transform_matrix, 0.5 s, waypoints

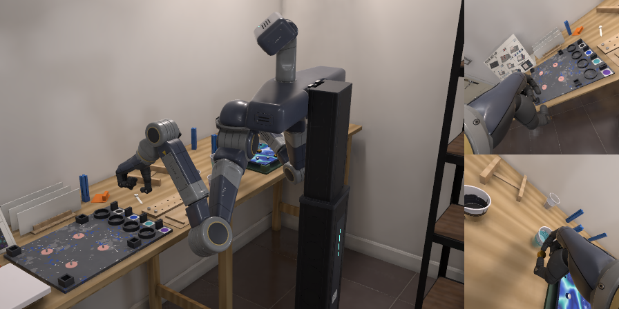R 449 -403 86, 0 1 -100, 99 -17 0, 6, tips 17 32 107, 18 61 108, 6 45 63, -10 42 56, -22 42 51. L 322 380 274, 0 0 -100, -100 0 0, 15, tips 17 -26 107, 17 -68 108, 6 -44 74, -10 -40 66, -21 -39 60. Base. Camera -589 1463 934, 45 -82 -36, -88 -48 0
right matrix: 0.170 0.985 0.001 0.449 0.985 -0.170 0.006 -0.403 0.006 0.000 -1.000 0.086; gripper: 0.006; thumb: 0.017 0.032 0.107; index: 0.018 0.061 0.108; middle: 0.006 0.045 0.063; ring: -0.010 0.042 0.056; little: -0.022 0.042 0.051
left matrix: 0.003 -1.000 0.000 0.322 -1.000 -0.003 -0.004 0.380 0.004 0.000 -1.000 0.274; gripper: 0.015; thumb: 0.017 -0.026 0.107; index: 0.017 -0.068 0.108; middle: 0.006 -0.044 0.074; ring: -0.010 -0.040 0.066; little: -0.021 -0.039 0.060
base: 0.000 0.000 0.000

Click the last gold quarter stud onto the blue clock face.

right matrix: 0.273 0.962 0.001 0.433 0.962 -0.273 -0.001 -0.528 0.000 0.002 -1.000 0.070; gripper: 0.000; thumb: 0.018 0.037 0.104; index: 0.019 0.053 0.105; middle: 0.006 0.044 0.063
left matrix: 0.003 -1.000 0.000 0.322 -1.000 -0.003 -0.003 0.380 0.003 0.000 -1.000 0.274; middle: 0.006 -0.044 0.073
